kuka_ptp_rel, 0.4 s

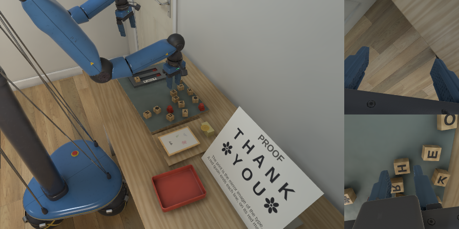R joints 17 17 87 5 -104 -100, 525 -329 83, 2 8 -100, 99 -10 2, 37. L joints -7 29 82 2 -106 118, 613 142 159, 9 -4 -100, -93 -35 -7, 94. Torso joints 740. Camera -132 -1030 817, 49 52 -70, 73 -68 0

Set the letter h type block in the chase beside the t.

R: PTP_REL {A1 0.47, A2 0.74, A3 -1.69, A4 0.17, A5 0.34, A6 1.82}
L: PTP_REL {A1 -0.13, A2 0.21, A3 -0.46, A4 -0.08, A5 0.17, A6 0.10}
